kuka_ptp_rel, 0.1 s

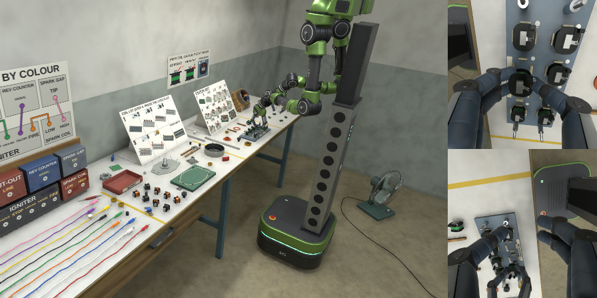R joints -36 -24 123 -25 -70 -141, 329 -97 153, -3 -3 -100, -100 3 3, 37, tips 0 -28 145, 12 27 146, -12 27 146. L joints -30 -15 103 -20 -56 -144, 379 78 66, -6 -2 -100, 100 0 -6, 15, tips 0 16 144, 12 -16 146, -12 -16 146. Torso joints 774. Base. Camera -439 2006 914, 43 -78 -45, -85 -52 9

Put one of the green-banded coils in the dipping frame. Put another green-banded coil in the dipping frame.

L: PTP_REL {A1 -0.07, A2 0.11, A3 -0.92, A4 -0.25, A5 0.74, A6 0.44}
L: GRIP(0.3)
